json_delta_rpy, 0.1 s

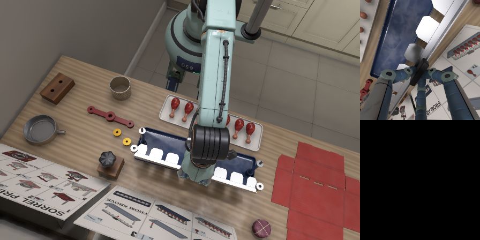R 602 120 159, 0 1 -100, 100 0 0, 6, tips 0 -16 145, 5 7 141, -5 7 141. Base. Camera 826 71 910, -46 -5 -89, -27 96 9

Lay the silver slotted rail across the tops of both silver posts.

{"arm": {"position": {"x": -12.9, "y": 0.2, "z": 6.2}, "grip": 0.17}}
